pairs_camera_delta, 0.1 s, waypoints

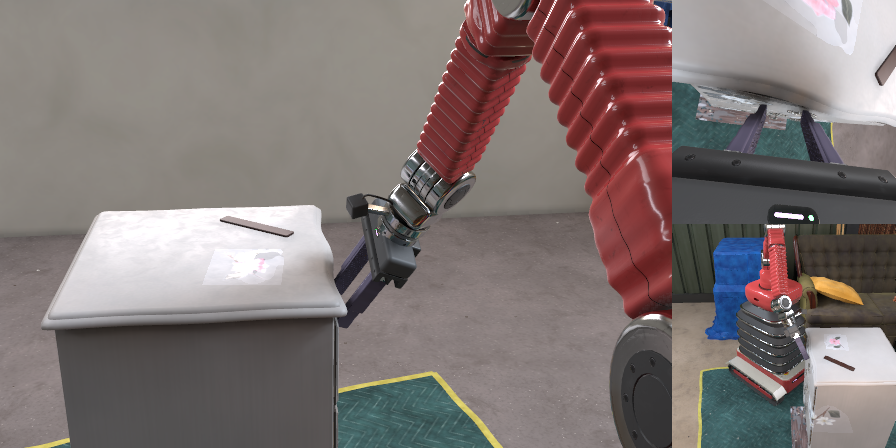R 8 121 1214, -47 67 57, -11 -68 72, 56. Camera 1310, 0 -93 -35

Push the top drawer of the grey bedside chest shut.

position x=-10 y=+2 z=-1 rotation rx=-0.2 ry=-1.5 rz=+0.0 grip=+1
